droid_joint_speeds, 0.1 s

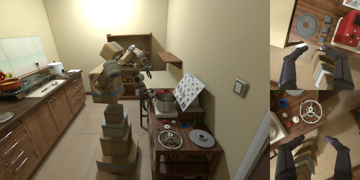R joints 146 40 -131 123 -71 12 -81, 399 -339 283, 31 -15 -94, -43 -90 0, 59, tips 0 -38 146, 0 38 147. L joints 142 42 -124 123 -76 11 -82, 400 339 282, 31 14 -94, 42 -91 1, 38, tips 0 27 146, 0 -27 146. Torso joints 478. Base. Camera 409 -1161 822, -12 89 -43, 99 12 -4

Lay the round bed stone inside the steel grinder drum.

[0.00, 0.00, 0.00, 0.00, 0.00, 0.00, 0.00, 0.52, 0.000, 0.000, 0.000, 0.000, 0.000, 0.000, 0.00, 0.00, 0.00, 0.00, 0.00, 0.00, 0.00, 0.70, 0.000, 0.000, 0.000, 0.000, 0.000, 0.000, 0.000, -0.038, -0.197, 0.58]
